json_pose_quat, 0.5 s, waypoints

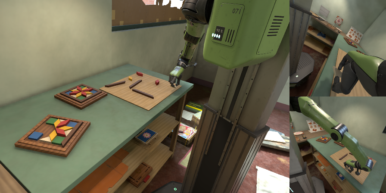R -189 -474 58, 13 8 -99, 95 26 14, 12, tips 17 27 107, 18 64 108, 6 44 69, -10 41 61. Base. Camera 641 345 572, -52 -72 -47, -83 55 9
{"arm": {"position": [-0.189, -0.474, 0.058], "rotation": [0.026, 0.603, 0.794, 0.070], "gripper": 0.012, "thumb": [0.017, 0.027, 0.107], "index": [0.018, 0.064, 0.108], "middle": [0.006, 0.044, 0.069], "ring": [-0.010, 0.041, 0.061]}, "base": [0.000, 0.000, 0.000]}

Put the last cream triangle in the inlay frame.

{"arm": {"position": [0.016, -0.475, 0.061], "rotation": [0.004, 0.524, 0.830, 0.192], "gripper": 0.009, "thumb": [0.017, 0.028, 0.106], "index": [0.019, 0.061, 0.107], "middle": [0.006, 0.043, 0.069]}}
